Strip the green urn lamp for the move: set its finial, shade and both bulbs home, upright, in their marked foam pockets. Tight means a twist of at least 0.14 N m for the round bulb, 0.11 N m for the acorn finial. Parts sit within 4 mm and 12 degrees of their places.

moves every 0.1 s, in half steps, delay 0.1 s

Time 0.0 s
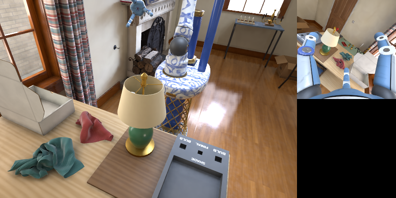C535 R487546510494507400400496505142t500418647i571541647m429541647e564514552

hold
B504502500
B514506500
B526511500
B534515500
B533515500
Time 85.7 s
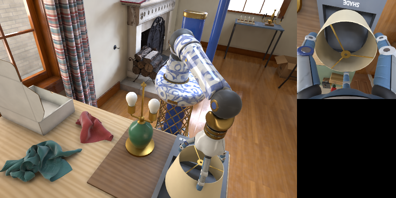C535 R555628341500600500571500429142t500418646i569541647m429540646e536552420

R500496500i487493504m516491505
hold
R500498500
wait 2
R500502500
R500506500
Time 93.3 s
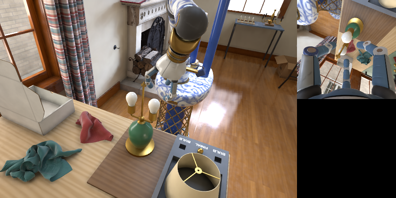C535 R519582382486593534440519422060t500462647i533519647m467519646e531525442

R489560520t500502500i497498500m503498500
R485582529t500506499i492496498m508496498
R485588531500502498500t500502500i498499500m502499500
R488576526i501501500m499501500
R491554520t500498501m497502501
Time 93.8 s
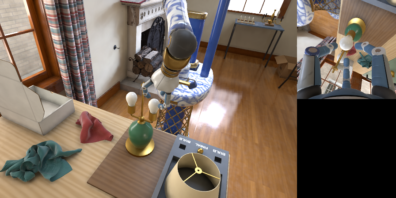C535 R516600388486593534439519423050t500466646i528516646m472516646e527524446

R496528511
Rt500499500
R500500502
hold
hold
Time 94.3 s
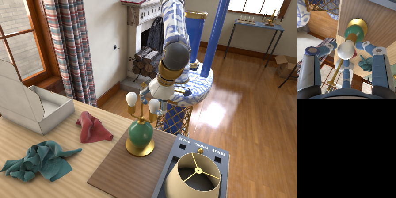C535 R516605390487593534439519423055t500464647i530518646m469518646e527523447

Rt500503500i498499500m502499500
R498500500500498500500t500508500i494496500m507496500
Rt500501500i499499500m502499500
Rt500506498i492495498m508495498
R500500500500498500500t500511496i486492495m514492495
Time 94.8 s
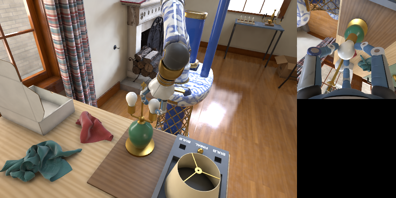C535 R516605390486593534440519423045t500469646i527515646m474515646e526523447

R500500500500490500500t500517494i481489492m519489491
R502498502500454500500m518490492
R503498504498416500500i484490493
R503498506498396500500i486489494m519492492e511464549
R501498506500390500500t500514495i487488493
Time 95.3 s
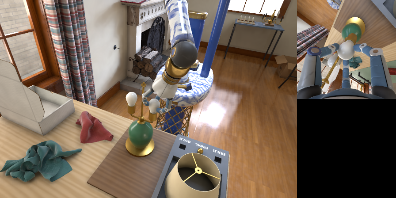C535 R516606391471593521487518402040t500471646i523515645m475513646e529518453

R499498504500390500500
R499498506500390500500
R499498506500392500500
R497500507500398500500i483490493m516490493
R496500503498438500500
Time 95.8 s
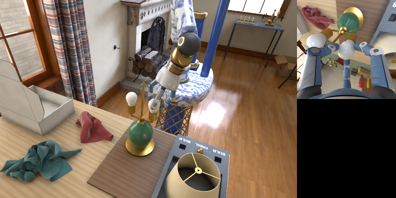C535 R516605391467593484579517441040t500471646i525514645m477514646e534508472

R496500501500478500500
R498500498500496500500
hold
hold
Rt500511497i487492495m512492495
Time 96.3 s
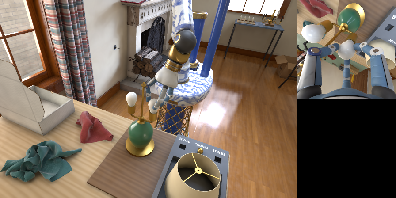C535 R516605391468593482582517445040t500471646i525514645m477514646e535508474

R498498498500504500500t500504499i495497499m504497499
Rt500499500i501500500m499500500
R498498498500512498500t500499500i501501500m499501500
R499498496500552498500t500498500i501501500m498501500
R499498492500594500500e472528436
R500500490502612500500t500499500e470538420
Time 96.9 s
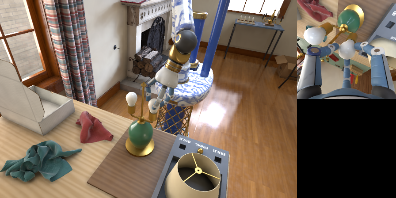C535 R516605391466593491565517426046t500469646i528515646m475516646e533510467

R499500492502616500500e476542421
R497500494500618502500i499500499e481542426
R497502494500616502500
R495502497502616500500
R496502499502608500500
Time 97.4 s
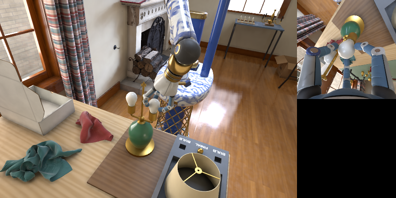C535 R516605390477593528465519408046t500468646i527515645m474516646e527521449

R496500499500566500500i501500501m498501500
R498498500500524500500i501501501
Rt500499500i501501501
R500500500m498500500
Rt500502500i499499500m501498500
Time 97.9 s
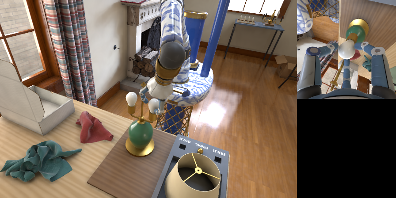C535 R515605390491593535431520430049t500467646i528516646m472517646e526524446

Rt500504500i496498500m503497500
R500502500
R500502500500498500500t500501500i499499500m501499500
R500502500500490500500t500502499i497498499m503498499
R502500502498450500500t500506498i493496497m508496497
R505500503498408500500t500509497i490494496m511495496e512472532
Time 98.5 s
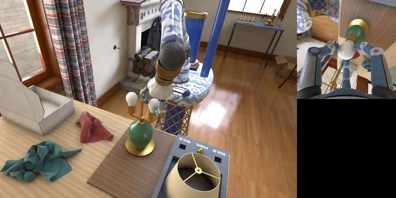C535 R516605390488593534437520425043t500470646i525515646m474514646e527522447

R505498505498390500500i492495497
R503498506500384500500
R503498506500384502500m509496497
R501500506498384500500i491495497m508495497
R499500506498386500500
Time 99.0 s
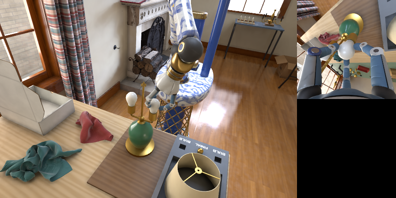C535 R516605391464593505533518407041t500471646i525514646m476514646e532512463

R499500506500392500500e519470576
R498500502500432500500
R498500500500476500500
R500500498500496500500
hold
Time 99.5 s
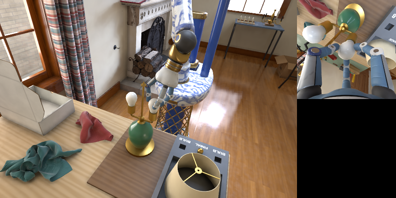C535 R516605391468593482581517444041t500471646i525514646m475514646e535508474

Rt500506499i494496498m507496498
Rt500502499i498499499m502499499
Rt500499500i500501500m499500500
R498502498500502500500t500499500i501501500m499501500
R500500498500510500500t500498500i501501500m498501500
R499500496500548500500
R499500494500592500500
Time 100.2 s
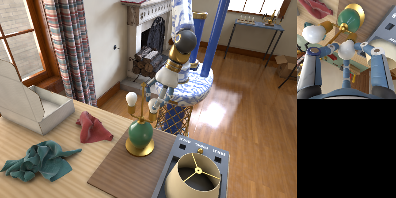C535 R516605391467593485576517438046t500468646i527515646m473515646e534509471

R501500492502614500500
R499500492502616500500t500501500
R497500494500616500500
R495500495500616500500e477544437
R495500495502614500500
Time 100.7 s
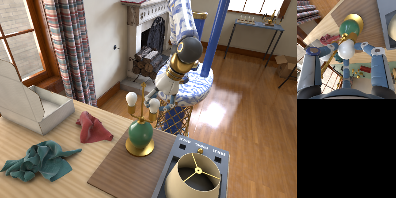C535 R516605391472594522485518403047t500468646i527516646m473515646e528519452

R493500497502608500500
R496500499500568502500
hold
R500500502500502500500
R500500500
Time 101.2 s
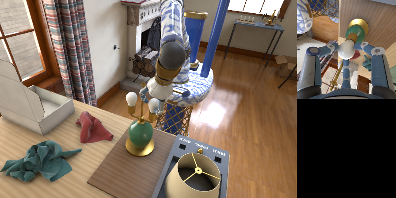C535 R515605390490593535431519430047t500469646i527516646m473515646e526524446

Rt500502501i499500501m501500501
Rt500504501i497498501m503499501
Rt500499500m504498500
Rt500502499i499499499m502499499
R500500500500490500500t500506498i495497498m505497498
R502500502500450500500t500510497i491495496m509495496
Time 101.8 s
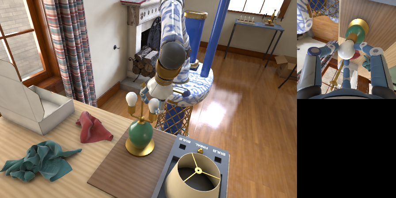C535 R515605390490593535432520429044t500469647i526515646m474515646e526524446

R505500503498408500500i490494496m510495496
R505498505498388500500t500509497i491495497e515462548
R505498505498384500500
R503498506500384500500i492494497
R501498506500384500500m508495497
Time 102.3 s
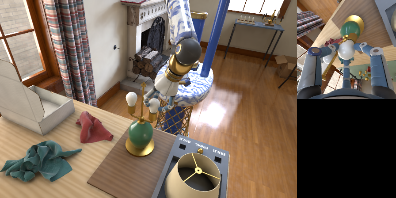C535 R516605391467593513512518402041t500471646i525514646m476514646e530514459

R499500506500386500500
R499500506498392500500
R499500504500432500500
R500500502500476500500
R500500498
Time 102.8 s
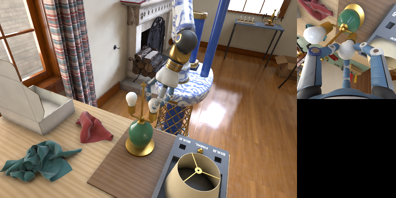C535 R516605391468593482581517443041t500471646i525515646m475514646e536507474

R500500500500500500500
hold
Rt500506498i494495498m506496498
Rt500502499i498498499m502499499
R500500498500502500500t500499500i501500500m499500500
Rt500499500i501501500m499501500
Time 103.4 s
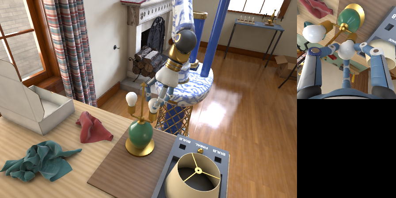C535 R516605391468593483580517443043t500470646i525515646m475515646e536508474

R500500498500510500500t500498500i502501500m498501500e489504496
R500500498500548498500
R499500494500590498500i501501500
R500500490502612500500
R499500492502616502500i501501500m499501500
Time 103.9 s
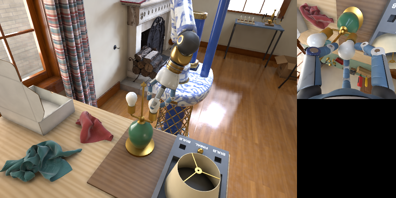C535 R516605391465594503538517409048t500468646i527516646m473516646e531512463

R495500495502616502500t500499500
R495500495500618502500
R495500495500616500500e477542447
R493500497500606500500m499500500
R494500501502568500500
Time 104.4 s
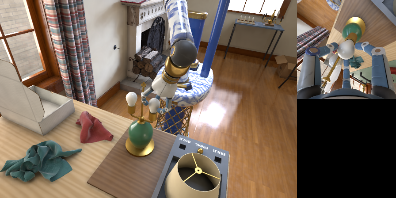C535 R515605390487593534439519423050t500467646i528517646m472516646e526523447

Ri501500500
hold
R500500500
Rt500502500i498499500m502499500
Rt500504500i497498500m504498500
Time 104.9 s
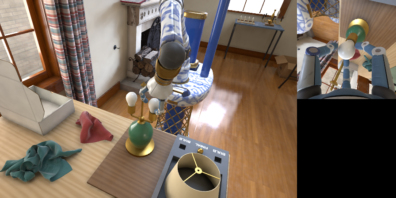C535 R515605390491593536432520430049t500468646i528516646m472516646e525524446

Rt500504500
Rt500504500i497498500m504498500
R500500500498490500500t500501500i499500500m501500500
R502500502498450500500t500504499i496498499m504498499
R505500503498408500500t500507497i492495497m509495497
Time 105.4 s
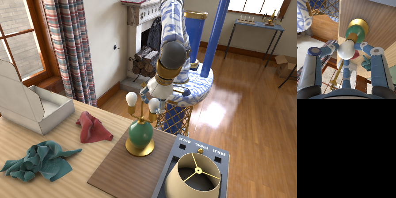C535 R515605390485593533443519420044t500470647i526515646m475514646e526523448

R507498505500388500500t500509497i490494496m510494496
R505498505500384500500e514460558
R503498506498384500500
R501498508498384500500
R501498506500384500500
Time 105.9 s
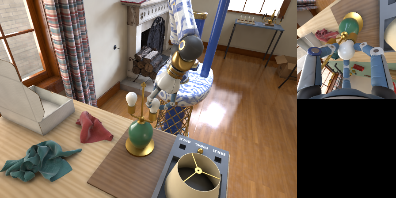C535 R516605391464593501542517411042t500471646i525514646m476514646e532512464

R499500506500392500500
R499500504498432500500
hold
R500500498500496500500
hold
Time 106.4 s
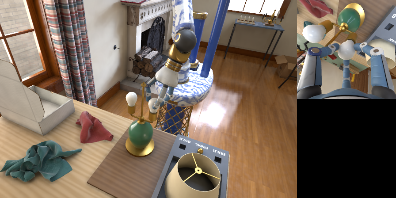C535 R516605391468593482581517444041t500471646i525515646m475514646e536507474

Rt500506498i494496498m507496497
R500500500500502500500t500502499i498498499m502499499
Rt500499500i501500500m499500500
Rt500499500i501501500m499500500
R500500498500510500500t500498500i501501500m498501500
R499500496500550500500i501501500
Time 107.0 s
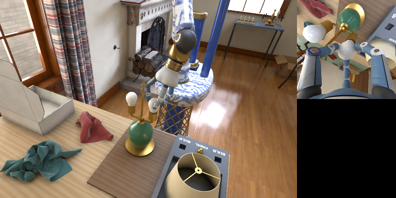C535 R516605391467593482580517443045t500469646i526515646m474515646e536508474

R501500494500592498500e469526436
R500500490502612500500
R497500492502616500500i501500500m499501500
R497500494502616500500t500499500
R495500497500616500500
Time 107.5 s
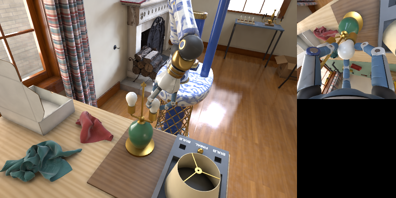C535 R516605391468594515507518402048t500468646i527516646m472516646e529517455

R493500495500616502500
R495500497502608500500i501501500
R498500498502568500500i501501501
hold
Rm499500500
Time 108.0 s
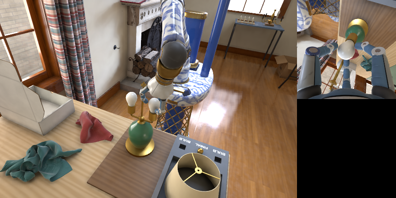C535 R515604390491593536431520430050t500467646i529517647m472516646e526524446

hold
Rt500502500i498498500m502499500
Rt500504501i496497500m504498501
Ri495497500
Rt500504500m504498500
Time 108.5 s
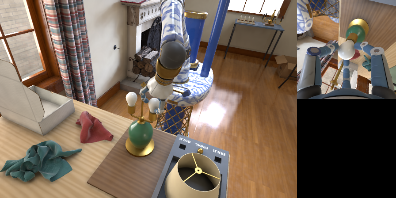C535 R516604390490593535432520430045t500470647i526515647m474515647e526524446

R500500500500490500500t500503498i496498498m504498498e495500505
R502500502498452500500t500506497i492495496m508495496e503488516
R503500504498410500500t500509496i489493495m511494495
R505498505498388500500t500509497i490494496m510495496
R505498505500384500500
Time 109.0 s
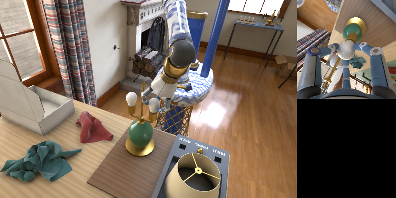C535 R516605391473594523481518404041t500471646i525514646m475514646e529518453

R503498506500384500500
R501498506500386500500e515460576
R499498508498384500500
R499498506498392500500
R499498504500432500500
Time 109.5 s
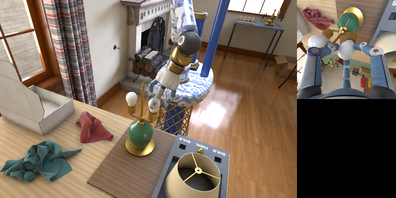C535 R516604391466593486574517435041t500471646i525514646m476514646e534508472

R498500500500474500500
R500500498500496500500
hold
Rt500506499i492495498m507496498
Rt500502499i497498499m502499499
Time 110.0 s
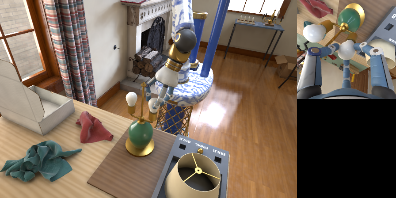C535 R516604391468593482581517444042t500470646i525514646m475514646e535507474

R500500500500502500500t500499500i500501500m499500500
Ri501501500m499501500
R500500500500510500500t500499500i502501500m498501500
R499500496500550500500t500499500i501501500
R499500494500592500500
R500500490502612500500i501501500
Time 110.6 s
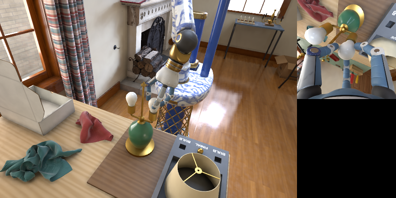C535 R516604391465593491564517425047t500468646i527515646m473516646e533510467

R499498492502616500500e472542420
R497500494500616500500e475544427
R495502495500616500500
R495500497502616500500
R493500497502608500500m499501500
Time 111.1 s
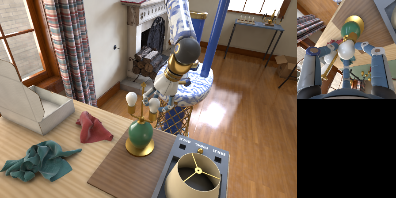C535 R516604390478594527465519408048t500468646i528516646m473515646e527521449

R494500499500566502500t500499500
R498500500500522500500i501501500
hold
R500500500500500500500
Rm499500500
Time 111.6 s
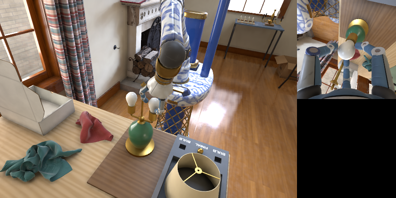C535 R516604390491593535431520430050t500467646i529517646m471516646e526524446

hold
Rt500502500i498499500m502499500
Rt500504500i496498500m504498500
R500498500500498500500
Rt500504500i496498500m503498500
R500498502500490500500t500502499i498499499
R502498502500452500500t500505499i494496498m506496498
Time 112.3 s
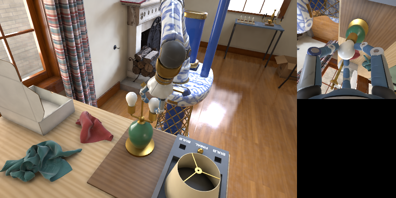C535 R516604390490593535433520429044t500470647i526515647m474515646e526523447

R505498503498410500500t500508497i490494496m511494496e512474532
R505498505498388500500m510495496
R505498505500384500500
R503498506500384502500
R501498508498384500500
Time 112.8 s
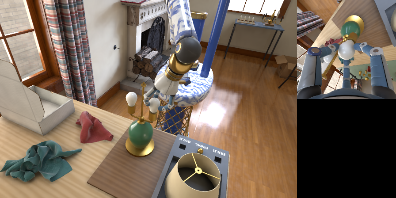C535 R516604391465593510522518404042t500471646i525514646m476514646e531514460

R501498508500384500500e521460584
R499498506500394500500e519470574
R499500504500432500500
R500500502500474500500
hold
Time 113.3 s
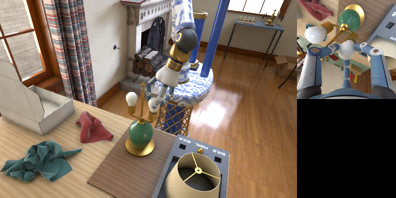C535 R516604392468593482581517443042t500471646i524515646m475514646e535508474

hold
Rt500505499i494495498m507496498
Rt500502499i498498499m503499499
R500498500500502500500t500499500i500501500m499500500
R500500500500510500500t500499500i501501500m499501500
R499500496500548500500t500498500i501501500m498501500
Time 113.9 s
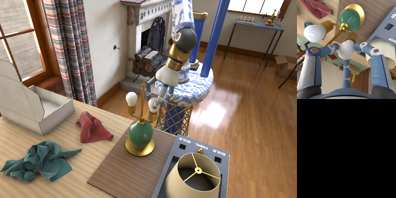C535 R516604392467593484579517441045t500469646i526515646m474515646e535508474

R499498494500592500500i501501500
R498500490500612500500t500499500
R499500492500616500500
R497500494502616500500
R495500495502616500500i501500500
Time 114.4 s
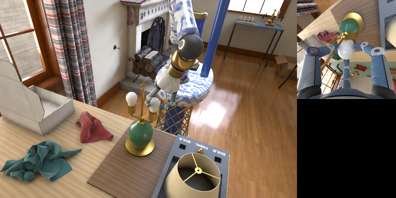C535 R516604391472594522486518403047t500468646i527516646m472515646e530517455

R495502495502616500500m499501500e474542446
R493500497500608502500t500499500
R494500499500568502500i501501500
R500500500500524500500
hold
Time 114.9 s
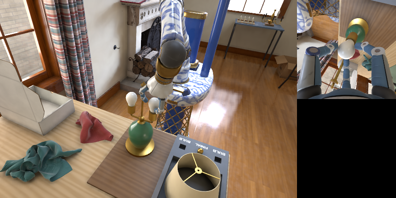C535 R515604390491593535431519430050t500467646i528517646m471516646e525524446

hold
Rt500502500i499499500m502499500
R500500500500498500500t500504500i497498500m504498500
hold
R500500502500490500500t500504500i497498500m504498500
R502498502500452500500t500501500i499499500m501499500
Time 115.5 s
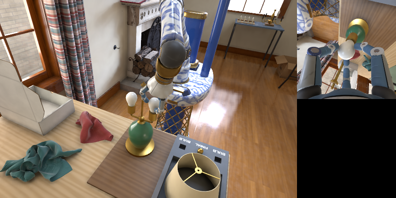C535 R515604390490593535434520428044t500470646i526516646m474515646e526523447

R505498503498408500500t500504499i495497498m505497498
R505498505498388500500t500507497i491494496m509495496
R505498505500384500500t500508497i490493496m511495496e514462558
R503498506500384500500
R501498508498386500500i491494497m509495497
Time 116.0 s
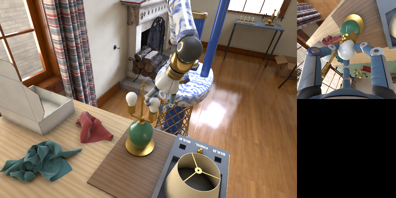C535 R516604391465593505532517407041t500471646i525515646m476514646e530514460

R501498508498386500500
R499498508500390500500
R499498504500432502500
R500500502500476500500
hold
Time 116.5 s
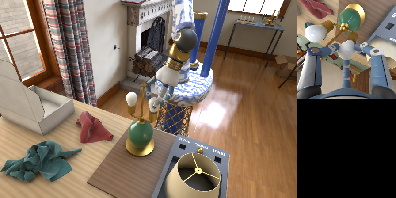C535 R516604391468593482581517444041t500471646i524515646m475514646e536507475

hold
Rt500506498i494495498m508497497
Rt500502499i498498499m503499499
R500498500500502500500t500499500i501500500m499500500
R500498500500510500500t500499500i501501500m499501500
R499500496500550500500t500498500i501501500m498501500
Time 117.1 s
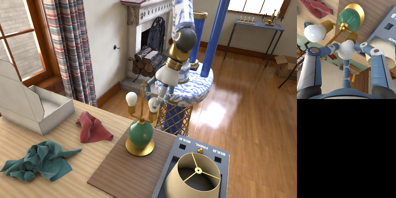C535 R516604391468593483579517441045t500469646i526516646m474514646e536507474

R501500494502592500500i501501500e468528435
R498500490502612500500t500499500
R497500492500616502500m499501500
R497500494500616502500i501500500m499501500
R497500494502616500500
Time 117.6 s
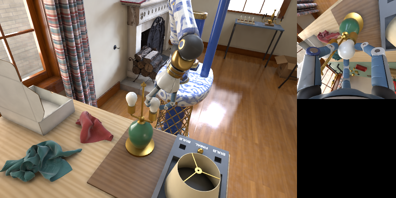C535 R516604391469593518496518402048t500468646i527517646m472516646e529517455

R495500495502614500500t500499500i501500500
R493500497500606500500i501500500m499501500e475534462
R496500499500566500500
R496500503500524500500
R502500502
